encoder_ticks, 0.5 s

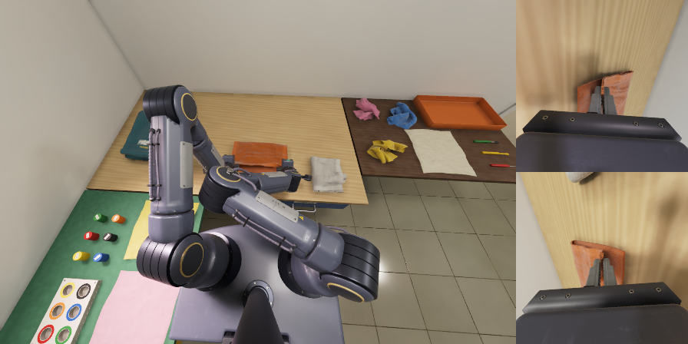R joints -65 98 -59 120 -14 -41 -12, 496 -104 802, 71 -1 -71, -71 1 -71, 6. L joints -8 61 -10 121 13 -47 -106, 507 157 800, 71 -1 -71, 71 -1 71, 3. Torso joints 548. Base. Head 3 60. Camera 39 4 1544, 49 2 -87, 5 -100 0
1314,3162,1379,3416,1883,1580,1907,6,1959,2746,1935,3420,2198,1513,846,3,548,0,0,2048,2081,2734

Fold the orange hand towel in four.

1313,3186,1382,3408,1913,1571,1905,7,1995,2760,1967,3414,2198,1483,816,0,549,0,0,2048,2083,2734
